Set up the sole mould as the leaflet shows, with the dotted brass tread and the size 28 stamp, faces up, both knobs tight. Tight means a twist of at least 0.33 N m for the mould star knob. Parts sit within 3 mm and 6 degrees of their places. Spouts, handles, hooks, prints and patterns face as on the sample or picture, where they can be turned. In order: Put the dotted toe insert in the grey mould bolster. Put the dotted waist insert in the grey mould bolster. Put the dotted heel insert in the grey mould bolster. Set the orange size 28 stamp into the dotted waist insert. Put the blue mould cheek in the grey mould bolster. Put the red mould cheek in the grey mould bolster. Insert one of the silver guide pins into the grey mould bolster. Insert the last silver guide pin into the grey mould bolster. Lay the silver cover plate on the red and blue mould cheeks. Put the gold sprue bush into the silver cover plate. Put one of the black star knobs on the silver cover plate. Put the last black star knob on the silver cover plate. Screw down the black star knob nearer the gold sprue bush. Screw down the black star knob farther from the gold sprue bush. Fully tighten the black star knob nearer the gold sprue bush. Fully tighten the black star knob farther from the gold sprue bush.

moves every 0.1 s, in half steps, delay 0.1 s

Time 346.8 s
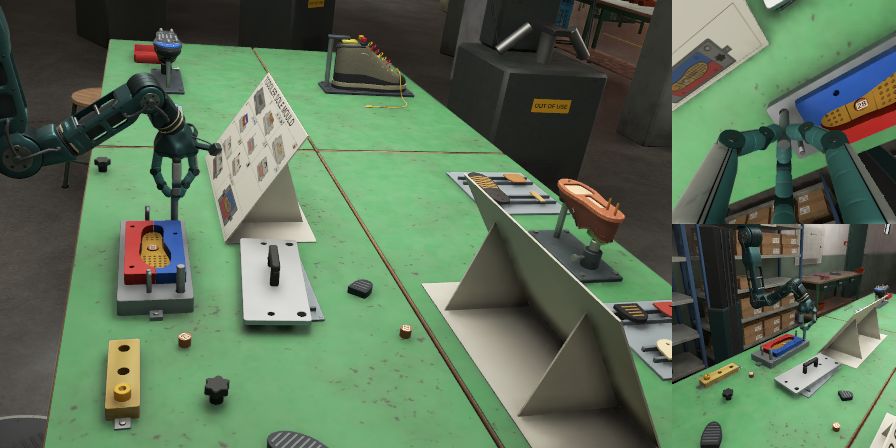C526 R429661590500600500428500431009t500489652i510506651m487507651e360631557

R503514497
R502516499
R500520500
R497522499
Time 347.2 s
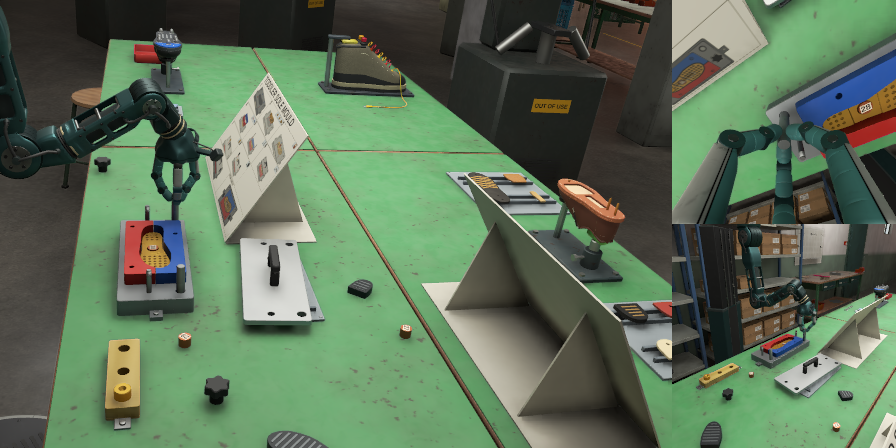C526 R429663589499600502428500431008t500489651i510506651m487507651e360631556

R497530499i471484477m529484478
R500538500
R499544498
R499546498
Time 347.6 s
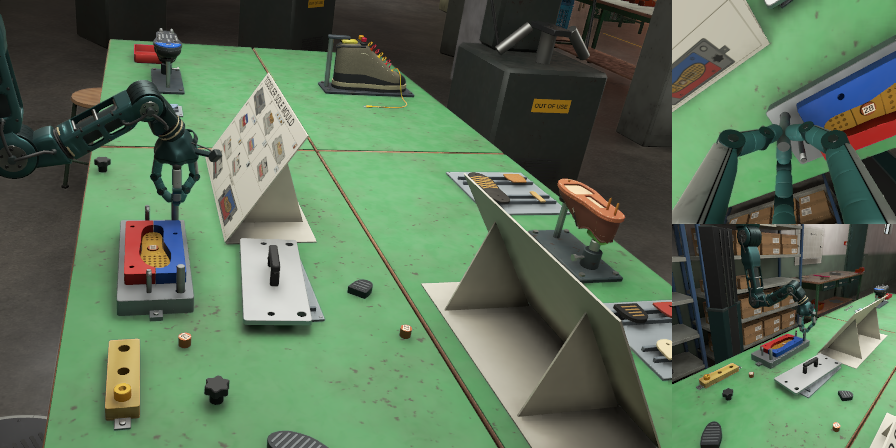C526 R429664590500600502428502431008t500489651i509505650m486508651e359631556

R499536498
R499530498
R499528498
Rt500518488i476486481m534480476
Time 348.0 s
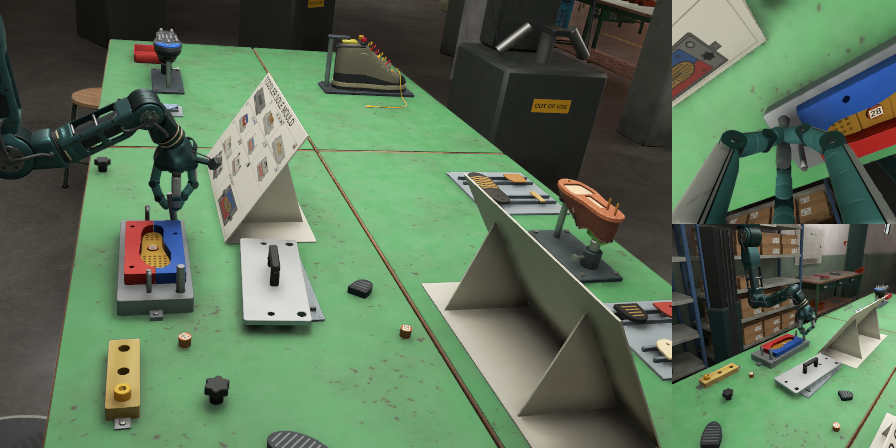C526 R428668589500600502428501431006t500493649i506503648m482510652e358632556

hold
hold
hold
R503524501
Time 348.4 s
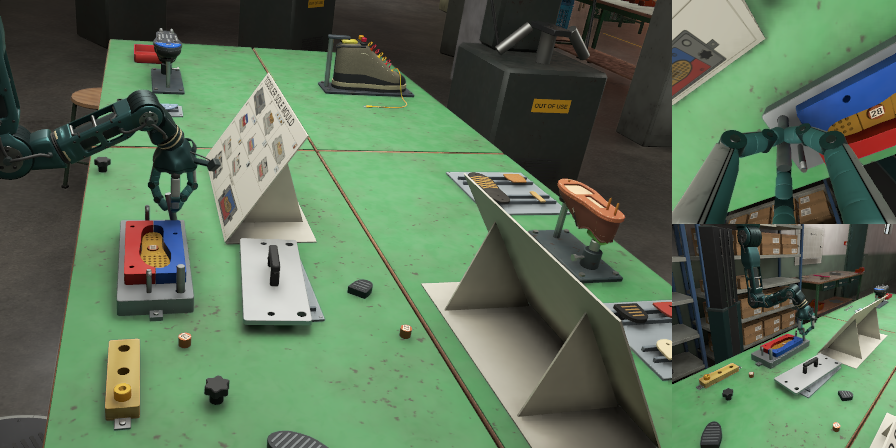C526 R428669589499600502428501431006t500494648i506503648m482510652e357632556

R503526501
R503526501
hold
R504524500
hold
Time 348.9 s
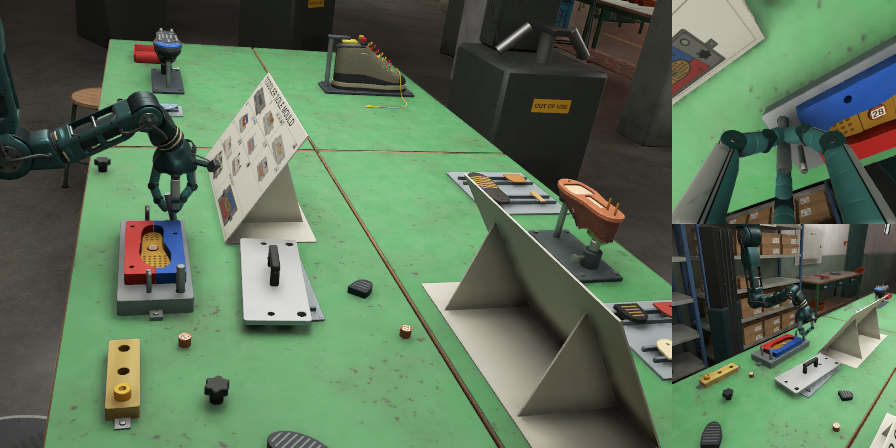C526 R428669589499600502428501431006t500494648i506503648m482510652e357632555

hold
R503514501
R503504501
R504500500500500504500
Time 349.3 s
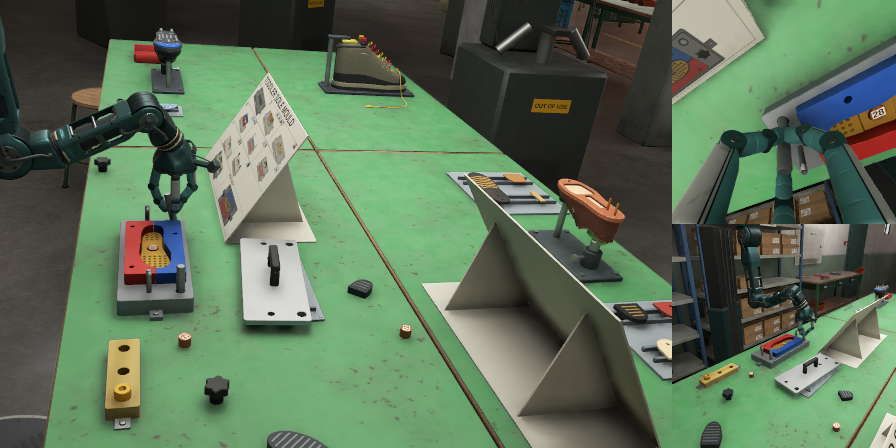C526 R428670589499600502428501431006t500494648i506503648m482510653e357632555

R506496499502500510500
R508496499505500520500
R510496498505500526500
R510496498504500523500
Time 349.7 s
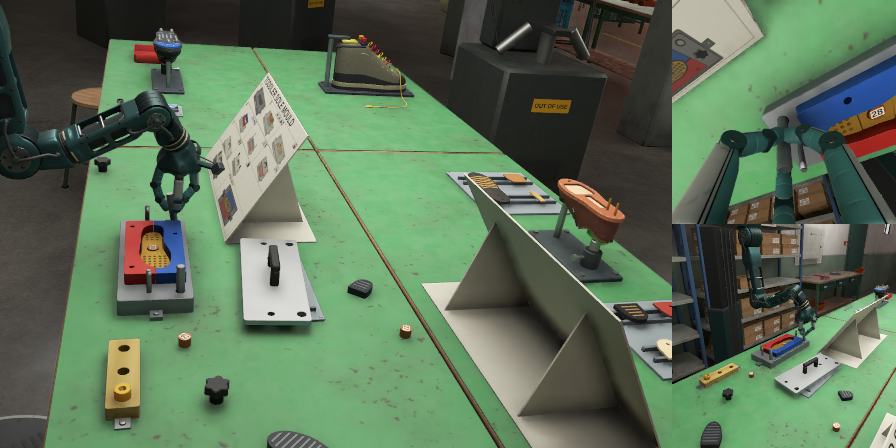C526 R429669589491600503428496431006t500493649i506503649m482510653e361631557

R506496499502500514500
R502498499501500508500
hold
hold
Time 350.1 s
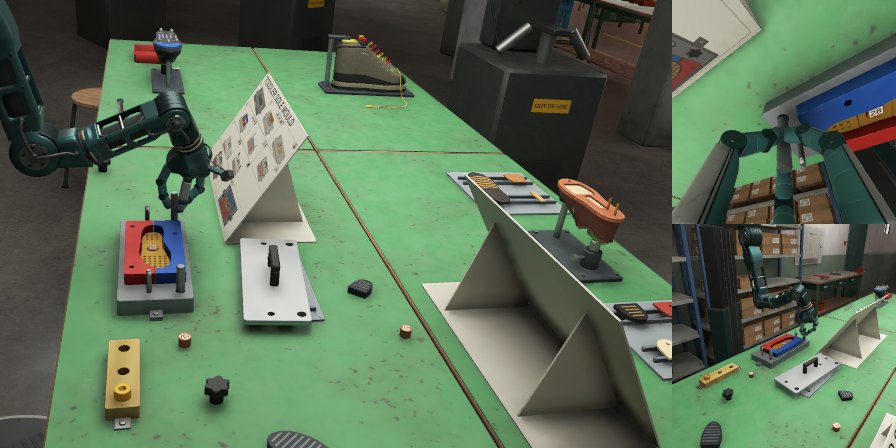C526 R430668589479598505429488431006t500493649i506503649m482510653e369630558

R498504501
R498508501
R500510500
R500510500
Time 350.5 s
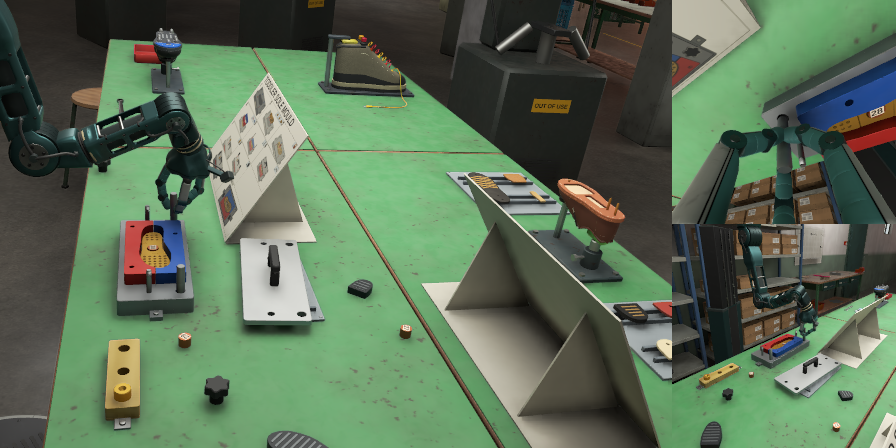C526 R430669589479598505429488431006t500493649i506503649m482510653e368630558

R499512498
R497514499
R498512501
hold
